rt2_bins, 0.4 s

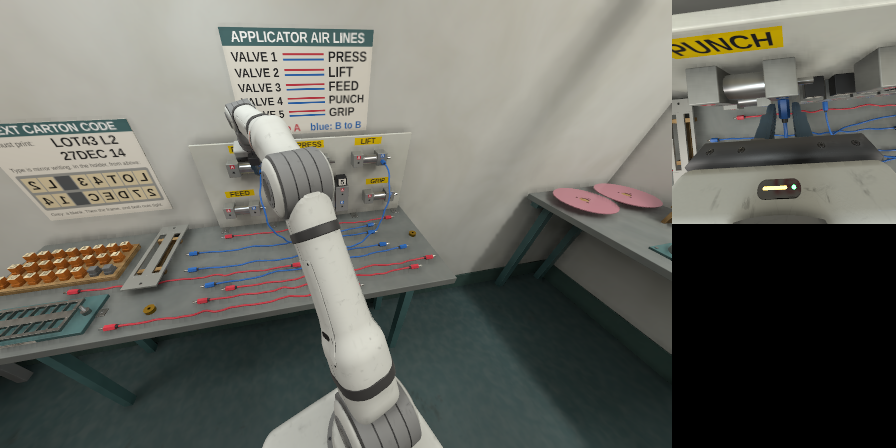R 781 -23 277, 45 -15 -88, -32 -95 0, 22. Base. Head -29 37. Camera 0 108 601, 70 -39 -60, -49 -87 0

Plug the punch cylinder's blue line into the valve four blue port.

0 120 131 141 128 128 127 194 128 128 128 128 128
